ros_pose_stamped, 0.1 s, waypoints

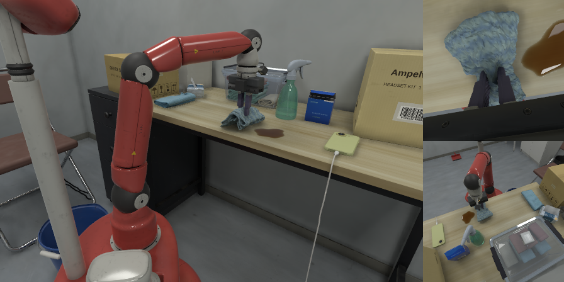R 190 -383 802, 0 0 -100, -70 -71 0, 14. Camera -624 -144 1062, 90 -14 -41, -15 -99 2
pose: {position: {x: 0.1904, y: -0.3833, z: 0.8020}, orientation: {x: -0.926, y: 0.379, z: 0.000, w: 0.002}}
gripper: {position: 0.0137}

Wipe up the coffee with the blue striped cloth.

pose: {position: {x: 0.1814, y: -0.3894, z: 0.7913}, orientation: {x: -0.934, y: 0.358, z: 0.002, w: 0.002}}
gripper: {position: 0.0071}
